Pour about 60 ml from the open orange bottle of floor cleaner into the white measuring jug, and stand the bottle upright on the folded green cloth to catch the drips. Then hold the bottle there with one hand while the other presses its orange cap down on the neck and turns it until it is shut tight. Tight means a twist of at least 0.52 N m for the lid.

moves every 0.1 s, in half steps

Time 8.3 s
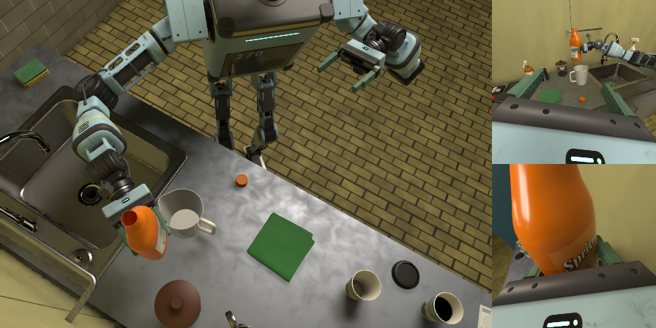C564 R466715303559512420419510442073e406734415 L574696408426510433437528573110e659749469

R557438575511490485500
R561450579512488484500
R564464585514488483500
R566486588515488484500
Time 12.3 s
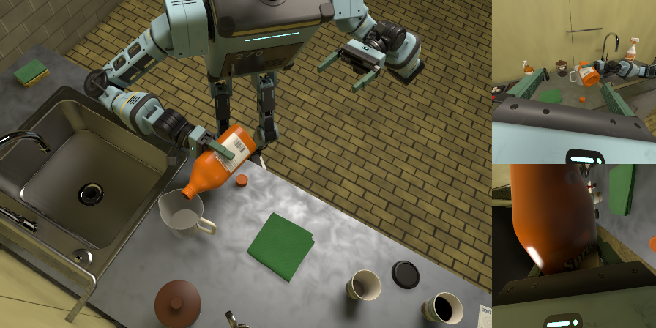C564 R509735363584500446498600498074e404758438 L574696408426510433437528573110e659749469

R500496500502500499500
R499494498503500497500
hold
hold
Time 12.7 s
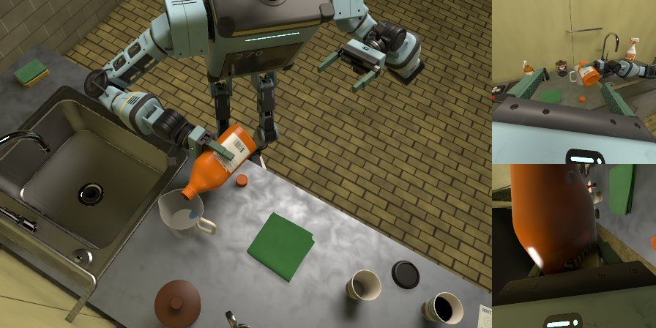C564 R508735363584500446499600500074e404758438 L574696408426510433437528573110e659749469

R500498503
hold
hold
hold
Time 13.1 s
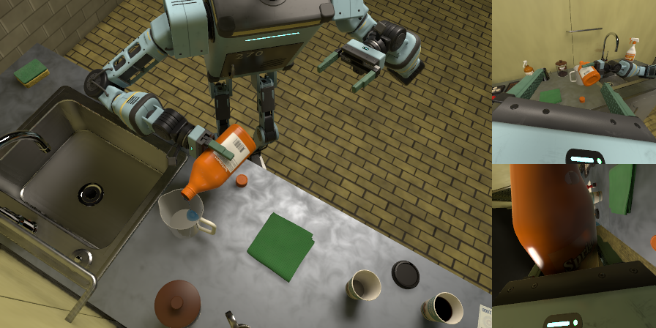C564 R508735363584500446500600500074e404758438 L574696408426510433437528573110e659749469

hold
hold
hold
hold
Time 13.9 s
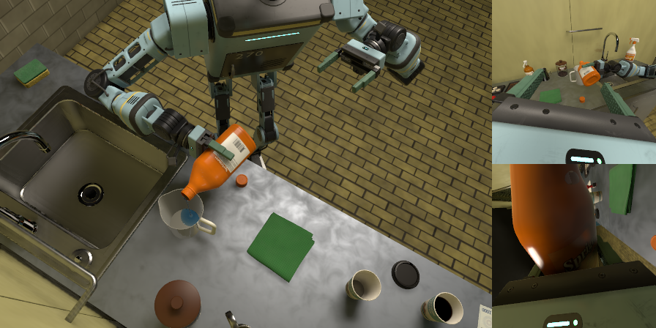C564 R508735363584500446500600500074e404758438 L574696408426510433437528573110e659749469

hold
hold
hold
hold
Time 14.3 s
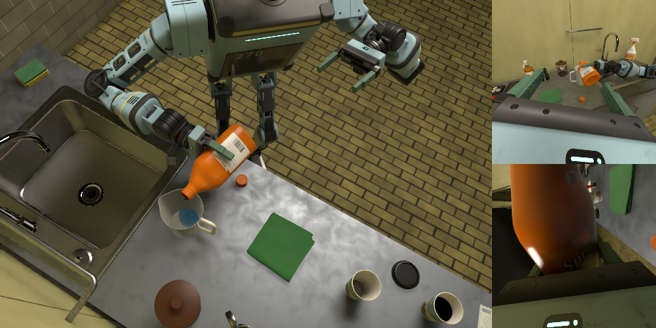C564 R508735363584500446500600500074e404758438 L574696408426510433437528573110e659749469

hold
hold
hold
R500496500500500497500
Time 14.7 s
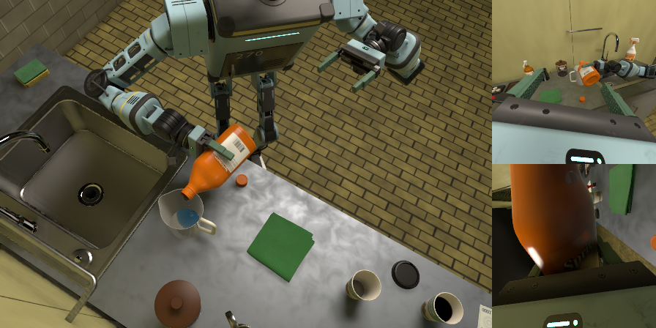C564 R508735363584500446500600500074e404758438 L574696408426510433437528573110e659749469

R500494500502500496500
hold
R500496500
hold
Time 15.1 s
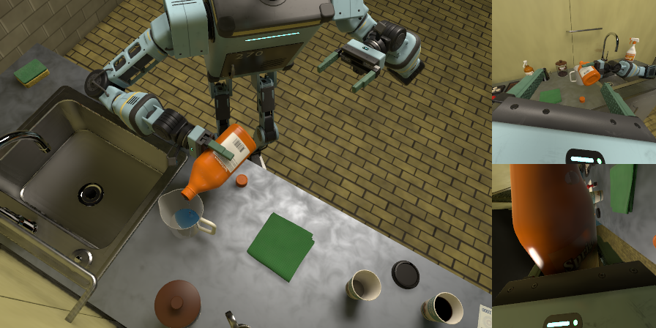C564 R508734363584499446501600501074e404758438 L574696408426510433437528573110e659749469

hold
hold
hold
hold
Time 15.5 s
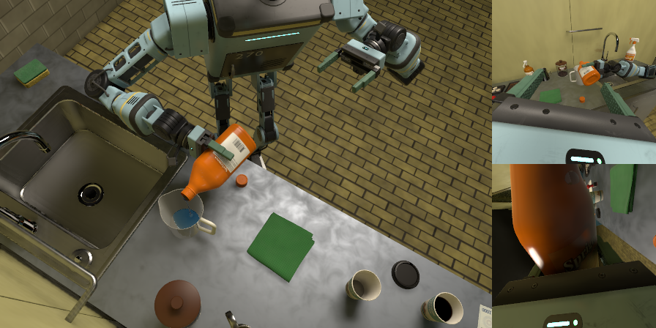C564 R508734363584499446501600501074e404758438 L574696408426510433437528573110e659749469

hold
hold
hold
hold
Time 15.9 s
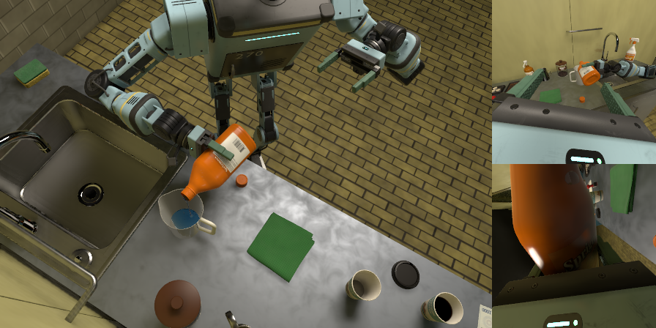C564 R508734363584499446501600501074e404758438 L574696408426510433437528573110e659749469

hold
hold
hold
R500494500502500499500
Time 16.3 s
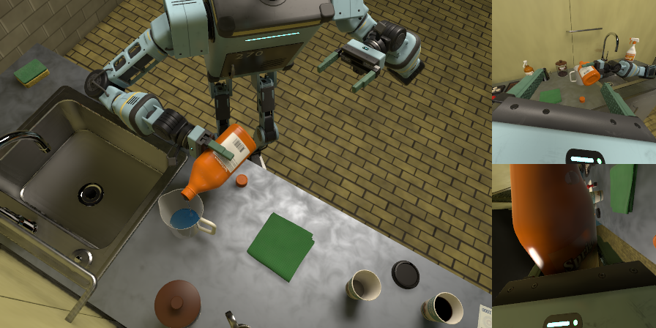C564 R508734363584499446501600501074e404758438 L574696408426510433437528573110e659749469

hold
R500494503
R500496503500500500500
hold
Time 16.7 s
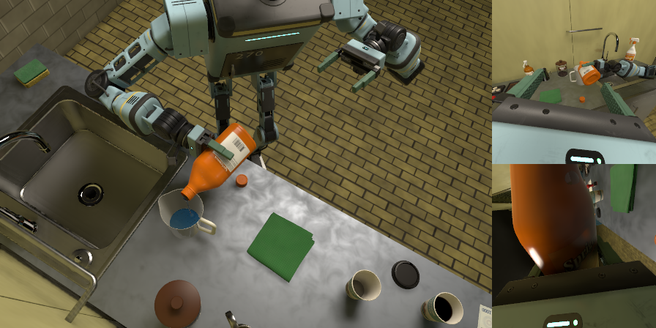C564 R508734363584500446502600502074e404758438 L574696408426510433437528573110e659749469

hold
hold
hold
hold
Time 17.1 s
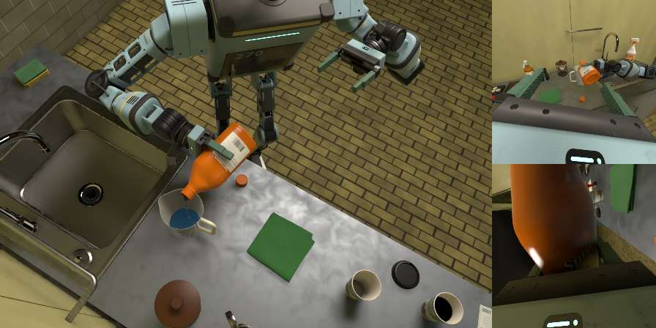C564 R508734363584500446502600502074e404758438 L574696408426510433437528573110e659749469

R500500500498500501500
R501510502489500509500
R503522503480500517500
R501526502476500521500
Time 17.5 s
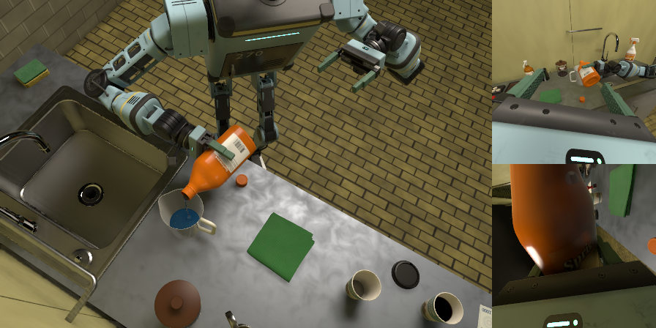C564 R509736363584501446495600494074e404757438 L574696408426510433437528573110e659749469

R500524500474500522500
R501518502476500521500e487480498
R500512503479500518500e490482498
R500504503486498512500e494490500
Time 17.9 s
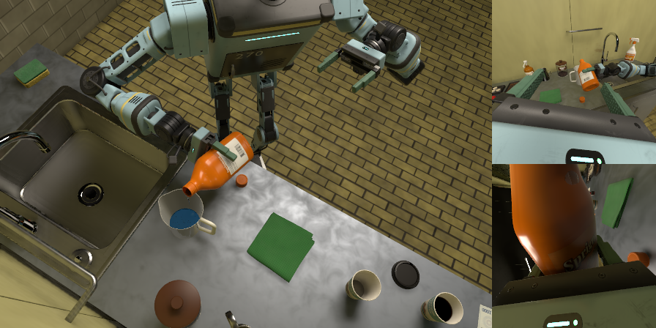C564 R509741363584504445480595476074e401754438 L574696408426510433437528573110e659749469

hold
R500498500500500500500
hold
hold
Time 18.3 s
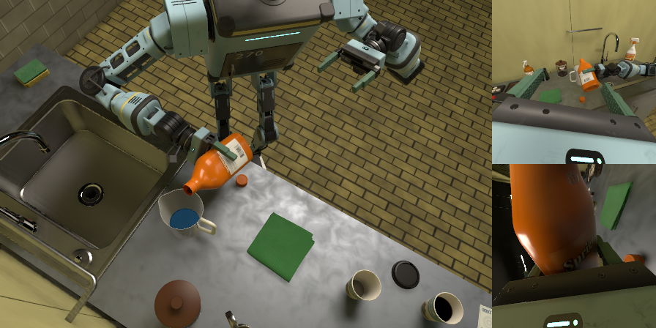C564 R509741363584504446478594474074e401754438 L574696408426510433437528573110e659749469

hold
hold
hold
hold
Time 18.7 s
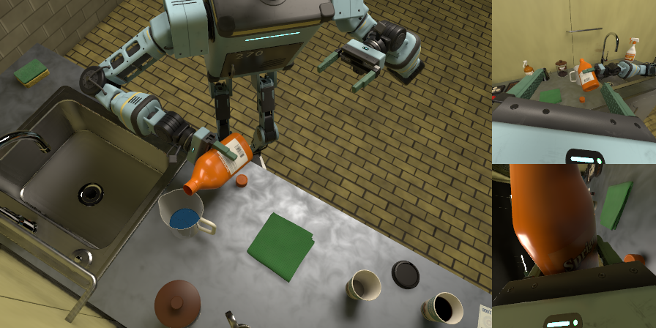C564 R509741363584504446478594474074e402754438 L574696408426510433437528573110e659749469

hold
hold
hold
R500498500494500502500 L494510487502500499500
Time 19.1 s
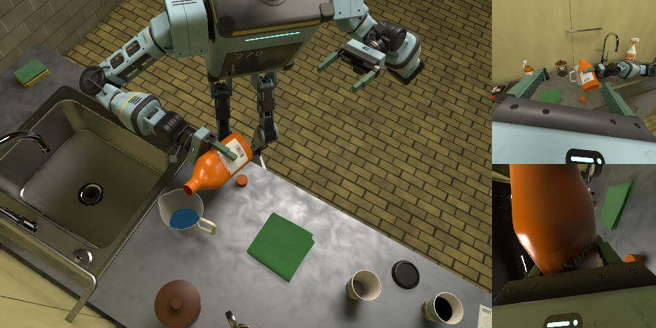C564 R509741363584504446478594474074e402754438 L574696408426510433437528573110e659749469

R501498502490500506500e497494497 L486520469506502498500
R501500502485500513500 L478532448507502496500
R501500502478500517500 L469544434510502494500
R504500499475500520500 L461556431513502494500
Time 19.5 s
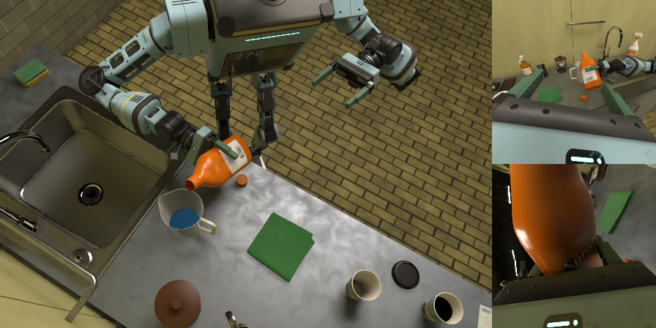C564 R509741363583505445471589465074e401753438 L571701399426514434439526575110e654751462

R509500495475500520500 L455564436513502494500
R524500476473500521500 L447574451513504494500
R543500457474500522500 L441580466515504492493
R556498446474498522500e551518431 L439586485516502491500
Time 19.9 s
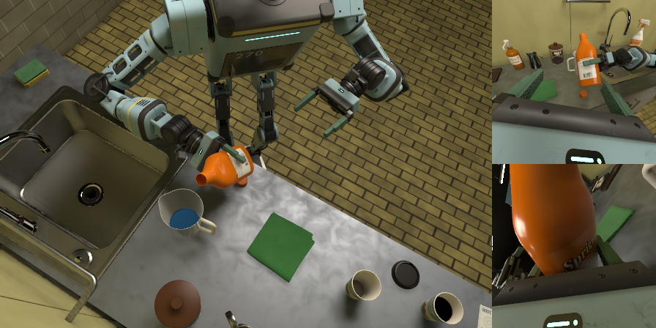C564 R515742358582507443457572446073e407757431 L559719386425526439443520579109e645756454

R561496442474498522500e557512429 L439586500516502491460
R559498440473500521500e560510432 L439588506516504491500
R558498442473500521500 L439586500516504491479
R559498440474500522500 L440586486518504490500
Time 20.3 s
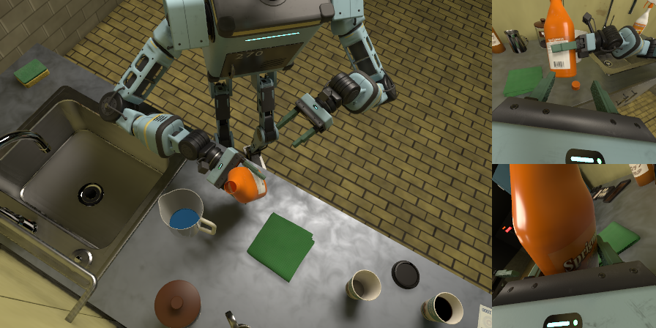C564 R528742345581508442447551432073e420759416 L545738385426538445446514583068e637762451

R561496439474500522500 L442584471518504490500
R561498439474500522500 L443584465517504493500
R559498440473500524500e560482447 L444580466517504493500
R558496442472500522500e560476450 L448576468516504491500
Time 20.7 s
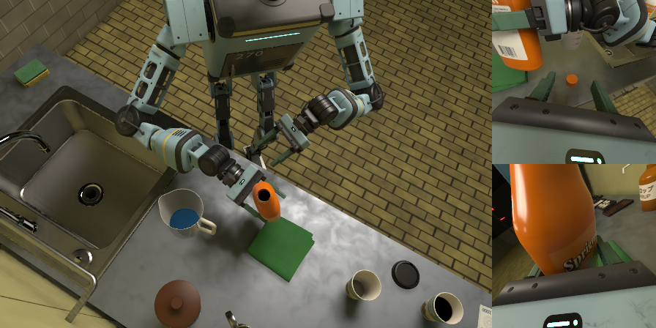C564 R542742332580510440440526424073e434757405 L532757378427550454449505586068e626766445

R558498442473500521500e561476454 L454568471515502492500
R552512447477500520500e558480463 L463552479510502494500
R543524457482500516500 L477534489507502496500
R524538476489500509500 L489516494503500497500
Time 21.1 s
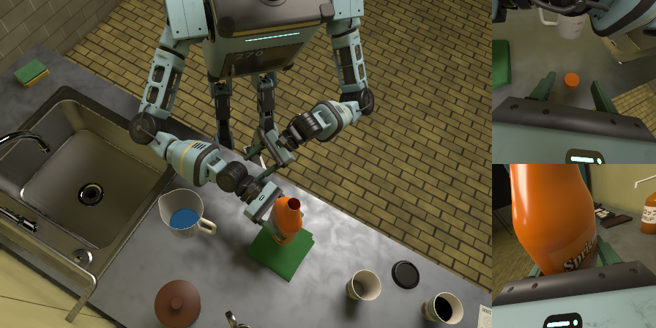C564 R553745321578510439438503421073e447753397 L524769373428557460451500587068e618766442

R508546493
R498540501
R498522501e508522512
R500516500e509520511
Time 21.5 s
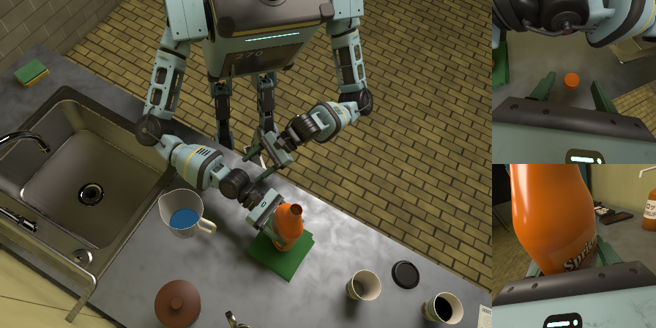C564 R554753320578510438438501421073e449758399 L524769373429557460451500587068e617766441

R501514502 L501500502
R498508501
hold
hold
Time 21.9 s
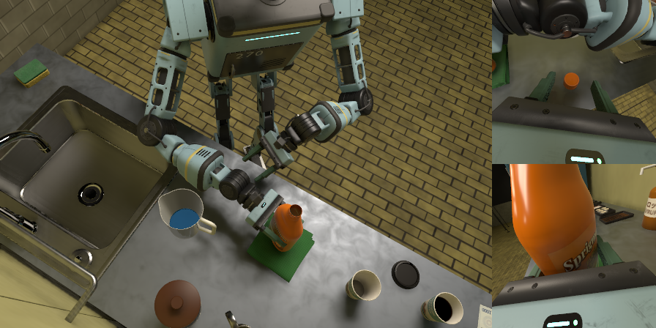C564 R555754320578510438438501421073e450759400 L524769373429557460451500587068e617766442

L493510495
L485522492500500500495
L474534488
L471540485500500500494
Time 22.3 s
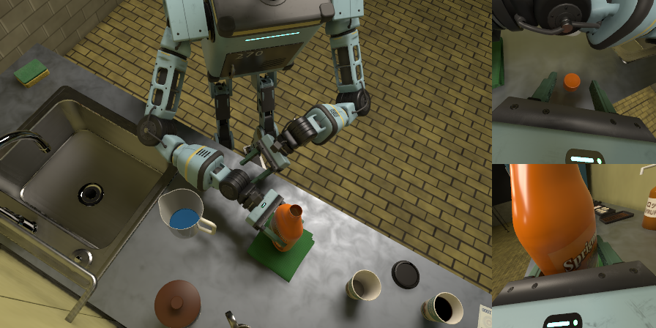C564 R555754320578510438438501421073e450759400 L521774371429557460451500587063e614768441

L474540488
L481536490
L488530492
L492524497
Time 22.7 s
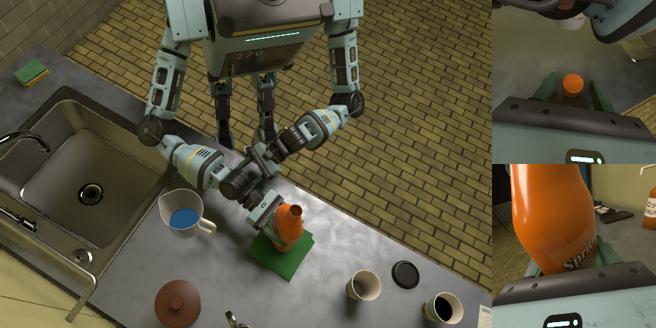C564 R555754320578510438438501421073e450759400 L517782369429557460451500587061e610770442

L496512498
hold
hold
L500500500500500500460
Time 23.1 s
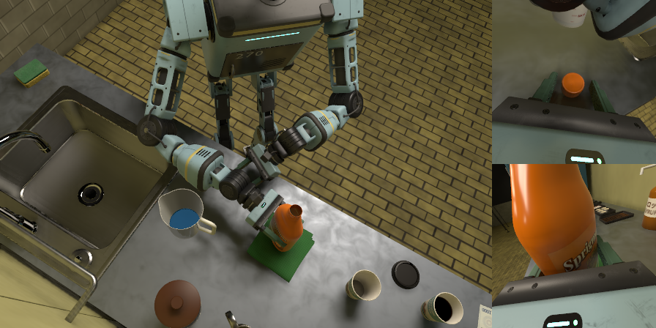C564 R555754320578510438438501421073e450759400 L516784369429557460451500587061e609770442

L500500500500500500460
L500500500500500500460
L502500499500500500460
hold
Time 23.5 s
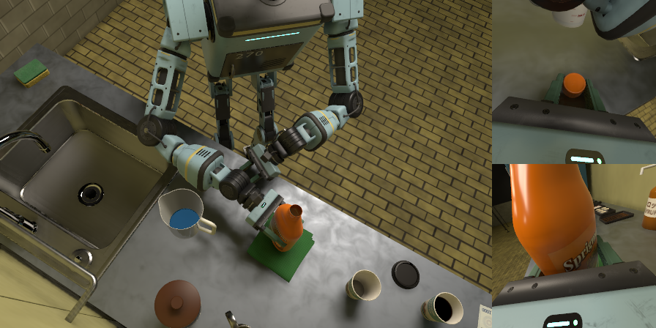C564 R555754320578510438438501421073e450759400 L516784369428557460451500587038e610770442

hold
hold
L505482503500496500500
L511462509500490500500
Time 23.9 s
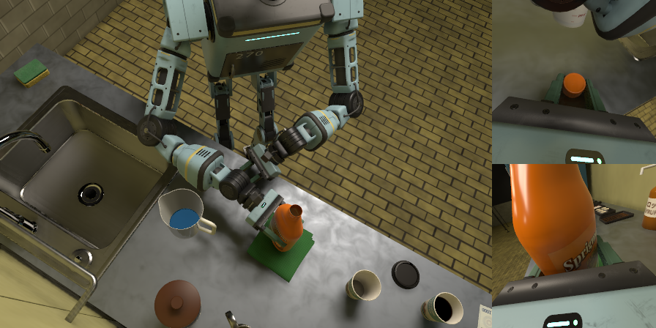C564 R555754320578510439438501421073e450759400 L517783369429557459450500587038e610770442

L519438515500484500500
L524422519501480502500
L530406516501476502500
L530402513502474499500
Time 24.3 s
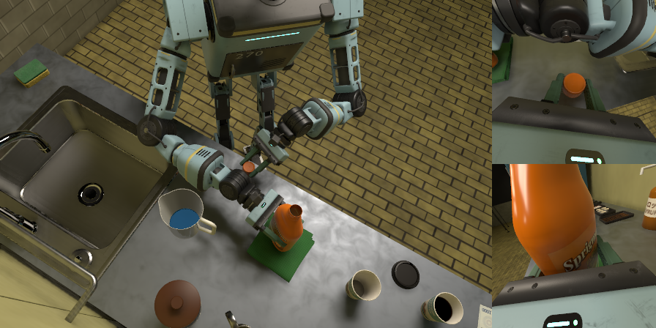C564 R555754320578510439438501421073e450759400 L521769373434557451440499580038e612769442

L527398503500472500500
L523396493500470500500
L524396485500468500500
L526398475500466500500
